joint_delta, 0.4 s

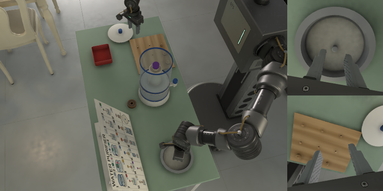R joints 109 36 -120 100 -69 12 122, 539 -301 940, 0 0 -100, 49 -87 0, 50. L joints 91 49 -124 95 -56 -3 108, 489 408 778, 0 0 -100, -46 -89 0, 34. Torso joints 724. Camera 750 748 2077, -12 -47 -87, -97 25 0

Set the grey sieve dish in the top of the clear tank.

R501500501502500499501500 L495498500496504498498500
